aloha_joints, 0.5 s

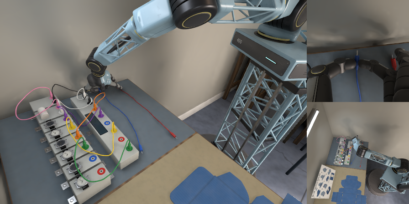R joints -21 83 -47 79 40 30 137, 827 -223 14, 7 -47 -88, -94 -32 10, 4, tips 0 -17 158, 30 101 173, 0 11 160, -30 116 164. Torso joints 692. Base. Camera 756 662 612, -22 -76 -61, -97 21 9
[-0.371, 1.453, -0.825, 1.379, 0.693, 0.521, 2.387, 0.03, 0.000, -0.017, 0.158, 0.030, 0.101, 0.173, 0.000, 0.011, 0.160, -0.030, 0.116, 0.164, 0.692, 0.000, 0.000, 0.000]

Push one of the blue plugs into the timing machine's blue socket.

[-0.474, 1.293, -0.861, 1.557, 0.673, 0.530, 2.358, 0.00, 0.000, -0.005, 0.152, 0.030, 0.100, 0.174, 0.000, -0.008, 0.149, -0.030, 0.102, 0.173, 0.693, 0.000, 0.000, 0.000]
